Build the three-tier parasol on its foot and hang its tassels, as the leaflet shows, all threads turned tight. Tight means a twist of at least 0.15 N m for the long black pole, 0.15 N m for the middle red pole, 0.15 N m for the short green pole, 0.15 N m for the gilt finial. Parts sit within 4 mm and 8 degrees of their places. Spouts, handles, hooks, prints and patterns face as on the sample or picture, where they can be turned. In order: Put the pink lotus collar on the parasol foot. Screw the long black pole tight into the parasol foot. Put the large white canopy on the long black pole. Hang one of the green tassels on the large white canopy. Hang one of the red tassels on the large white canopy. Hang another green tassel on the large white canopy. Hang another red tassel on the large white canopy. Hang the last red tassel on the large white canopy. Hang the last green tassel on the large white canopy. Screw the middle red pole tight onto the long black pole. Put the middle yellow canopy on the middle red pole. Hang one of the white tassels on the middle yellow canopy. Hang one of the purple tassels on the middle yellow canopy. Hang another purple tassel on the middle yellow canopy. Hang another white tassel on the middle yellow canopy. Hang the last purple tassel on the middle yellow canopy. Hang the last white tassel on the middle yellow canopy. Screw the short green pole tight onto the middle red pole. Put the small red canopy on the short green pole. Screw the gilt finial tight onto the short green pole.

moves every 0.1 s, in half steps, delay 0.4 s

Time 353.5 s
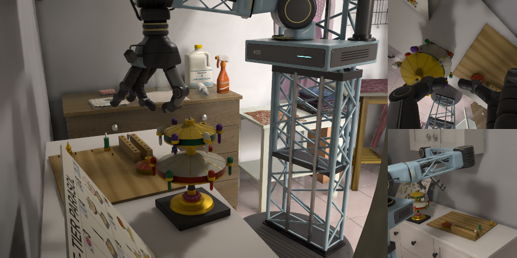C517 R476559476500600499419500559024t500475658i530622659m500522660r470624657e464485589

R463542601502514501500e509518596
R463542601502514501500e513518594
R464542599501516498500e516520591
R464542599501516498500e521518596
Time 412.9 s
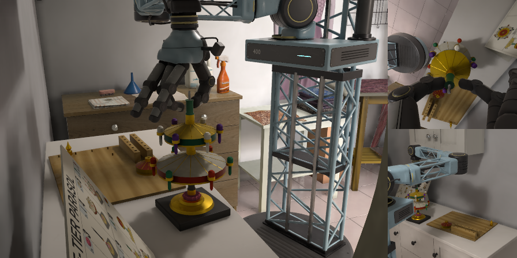C517 R494555462501600500436501423026t500474658i530624658m500523660r470623658e466496574

R503498499500416500500e501506498
R502500501500416500500e500502500
R502504501500416500500e500506500
R500494500499416502500e500500500
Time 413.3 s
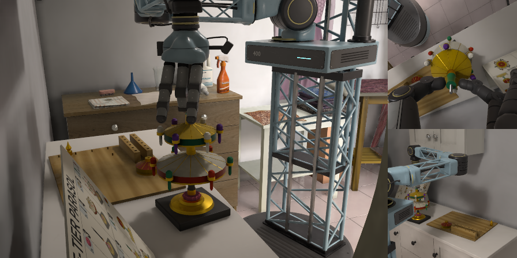C517 R494555462500600500491500400026t500474658i530625657m500523660r470625657e466497574

R502500501499416502500e500504500
R502502501500416500500e500504500
R500500500500416500500e500502500
R502500501500416500500e499506497
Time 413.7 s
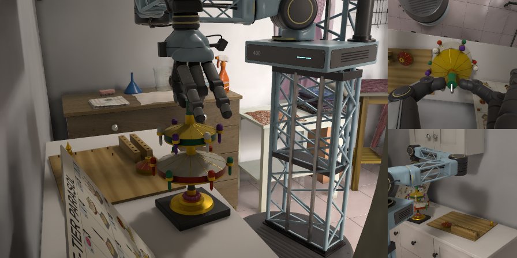C517 R495554462501600500548500412026t500474658i530625657m500523660r470625657e466498573

R501500503499416502500e499508502
R501500503499416502500e500502500
R501502503500416500500e500506500
R500498500500416500500e500504500
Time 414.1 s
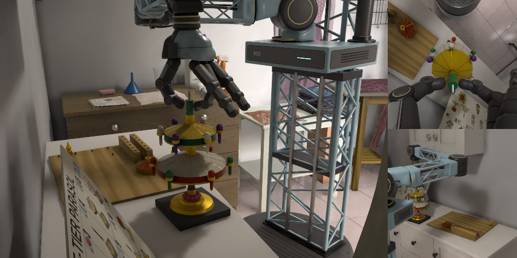C517 R495555462500600500589500455026t500474658i530625657m500523660r470625657e466499573

R500498500500418500500e500500500
R499500502499418502500e500502500
R499498502499416502500e500502500
R499500502500416500500e500504500
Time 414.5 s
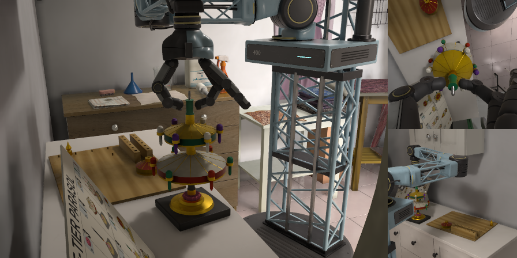C517 R495554463500600500599500513026t500474658i530625657m500523660r470625657e466500574

R497500501500416500500e500502500
R497500501499416502500e500502500
R499500502499416502500e500504500
R499500502500416500500e500506500
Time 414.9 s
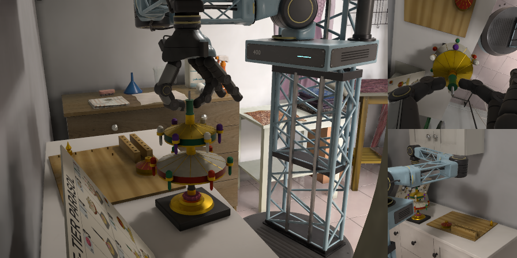C517 R495554463500600500575500566026t500474658i530625657m500523660r470625657e465501574

R500500500500422500500
R500500500500450500500
R500498500499480502500
hold
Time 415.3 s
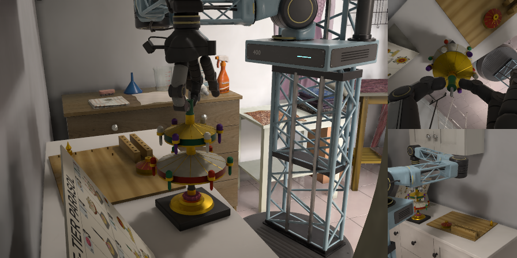C517 R495554463500600500525500597026t500474658i530625657m500523660r470625657e465501574

R500500500500500500500
hold
hold
R500500500500502500500t500503500m500497500e499510497
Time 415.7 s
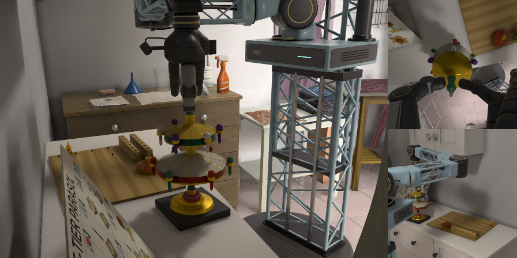C517 R495554463500600500495500600026t500474658i530625657m500523660r470625657e465501574

Rt500505500m500495500e501508498
R500500500500504500500
Rt500504500m500495500
R500498500500504500500t500503500m500495500
R500500500t500498500m500495500
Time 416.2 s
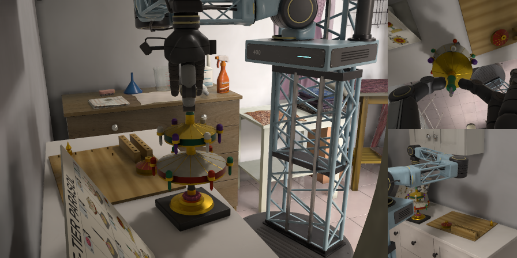C517 R495554463500600500495500600023t500476658i530625657m500522660r470625657e465501574

R500502500500502500500m500499500
R500504500500508500500t500502499i500498502m500496498r500498502
R502504501500530500500t500506497i500493506m500492495r500493506e499506502
R502504501500556500500t500508496i500493506m500488493
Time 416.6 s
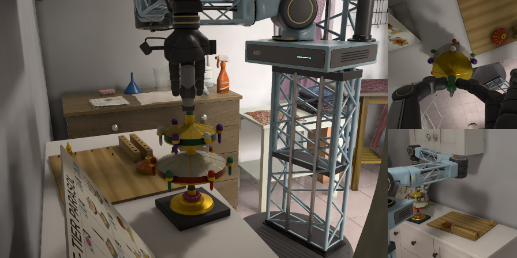C517 R494554463500600500498500600014t500479658i530625657m500516660r470625657e465502574

R503502499500574500500i500492506m500489494r500492506e500498500
R503500499500582500500t500507497i500492506m500489495r500492506e500496500
R502500496500584500500i500492506r500492506e500504496
R502500496500584500500i500492505r500492505
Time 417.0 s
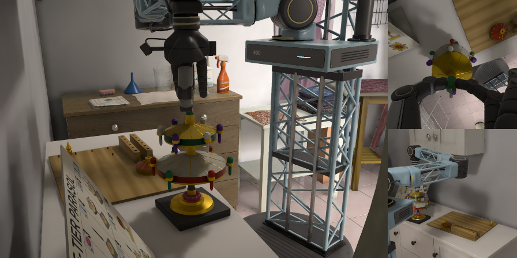C517 R495555463500600500512500599012t500479657i530621660m500514659r470621661e465502574

R500502496500584500500i500492505r500492505e501500494
R500502496500584500500i500492505r500492505
R501502494500584500500i500492505r500492505e501502494
R499502493500584500500i500492504
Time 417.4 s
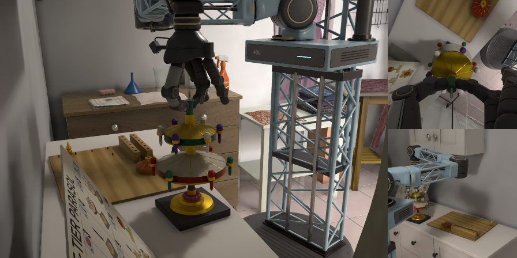C517 R495555464500600500564500577011t500481657i530611667m500515659r470611668e465502574

R499502493501584498500e502500492
R497502494501586498500e501500494
R497502494500586500500i500497501
R497502494500584500500e502496492
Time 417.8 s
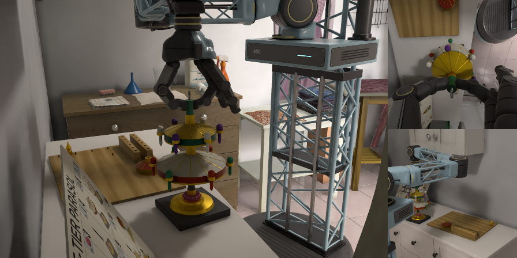C517 R495555463499600500596501529011t500481657i530601674m500515659r470601674e465501574

R498502495502584501500
R497502494501584498500e502500492
R495502493501584498500e501500494
R496502495501584498500e502502496
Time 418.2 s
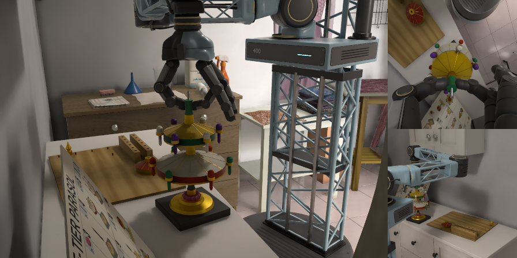C517 R495555463500600500593500463011t500481657i530595676m500515659r470599675e465500574

R493504496502586501500e501492498
R495504497502586501500e500500500
R492502498500584500500
R492502498501584498500e500494500
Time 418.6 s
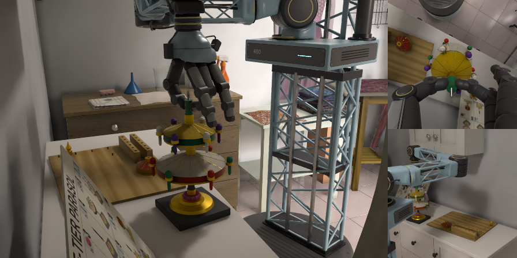C517 R496555463500600500562500422011t500481657i530595676m500514659r470599675e466500573

R493504501501584498500e500502500
R493504501501586498500
R490502501500586500500e498500508
R492502502500584500500e499498506
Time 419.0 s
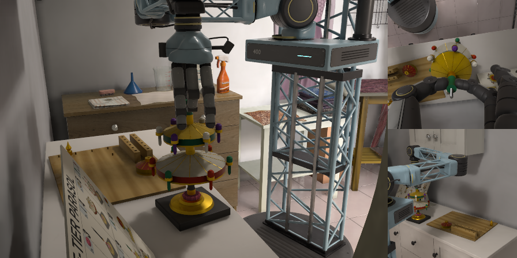C517 R495555462500600500508500400011t500481657i530595676m500514659r470599675e466499573

R491502504501584498500e499498506
R491502504501584498500e499496506
R491502504501584498500e498498508
R491502504500584500500e498498508
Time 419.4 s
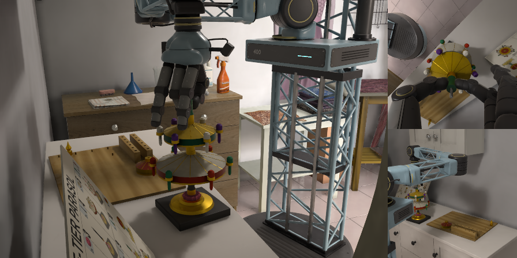C517 R495555462500600500450500414011t500480657i530595676m500514659r470599675e466498573

R493502505500586500500e498498508
R494502506500586500500e499496506
R494502506499584497500e499496506
R494502506499584497500e499496506
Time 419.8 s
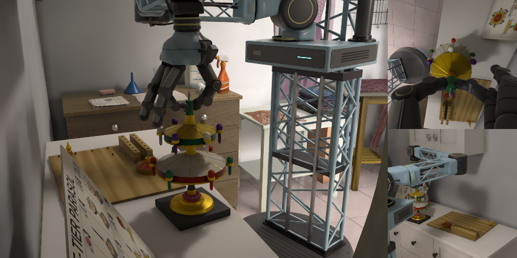C517 R495555462500600500410500456011t500480657i530595676m500513659r470599675e466497573

R496502507500584500500e499494506
R496502507500578500500e499494506
R497502505500552500500e498502508
hold
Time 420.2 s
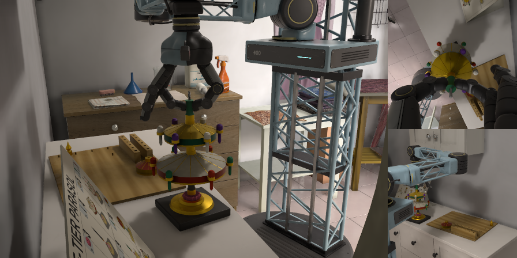C517 R495555462500600500401500514011t500479657i530595676m500513659r470599675e466496574

hold
hold
R500498504500500500500t500504499m500495498
R500496504t500499500m500499500
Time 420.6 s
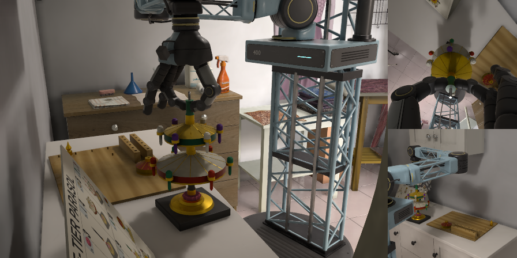C517 R494555462500600500417500556011t500479657i530595676m500513659r470599675e466495574

R498496504500496500500m500501500
R498496504500488500500
R499498502500464500500t500500499m500501499
R499498502500438500500t500500499m500501499e499508502
R499500502500422500500t500496500i500502499m500505500r500502499
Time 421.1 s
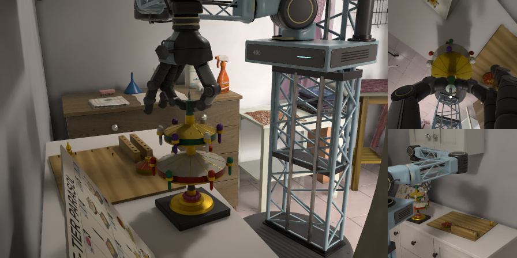C517 R494555463500600500418500557012t500478658i530595676m500514660r470599675e466495574

R500500500500416500500t500495500i500515492m500508501r500513492e499510502
R500500500500416500500i500517491r500514491e499510502
R501500498500416500500i500516490r500514491
R501500498500416500500t500501500i500515489r500513490e500506500
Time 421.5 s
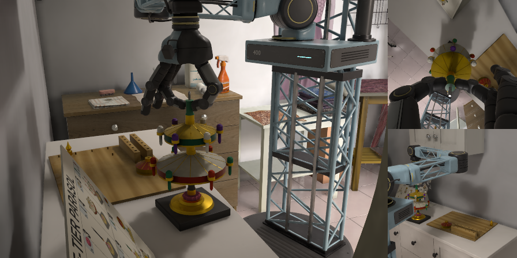C517 R494555463500600500407500537015t500476658i530595676m500515659r470599675e466494574

R501500498500416500500t500503500i500513490r500511491e500512496
R501500498500416500500
R501498498500416500500e500500500
R502502501500416500500r500502498e500508500
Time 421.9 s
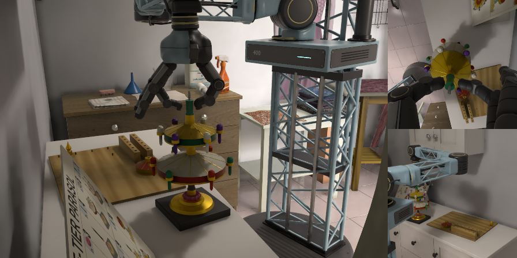C517 R494555463500600500402500479027t500472658i530611667m500522660r470613666e466496574

R500500500500416500500i500501499e500508500
R500496500500416500500e500502500
R503500499500416500500e500506500
R503500499500416500500e499506497
